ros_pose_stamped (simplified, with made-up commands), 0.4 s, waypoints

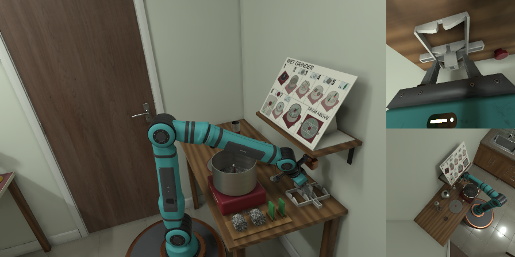R 694 83 63, 44 18 -88, -38 93 0, 56. Camera 385 -924 926, -16 88 -45, 99 12 -12
pose: {position: {x: 0.6937, y: 0.0833, z: 0.0627}, orientation: {x: -0.187, y: 0.951, z: 0.048, w: 0.243}}
gripper: {position: 0.0561}

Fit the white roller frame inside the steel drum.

pose: {position: {x: 0.7181, y: 0.0932, z: 0.0474}, orientation: {x: -0.191, y: 0.950, z: 0.049, w: 0.242}}
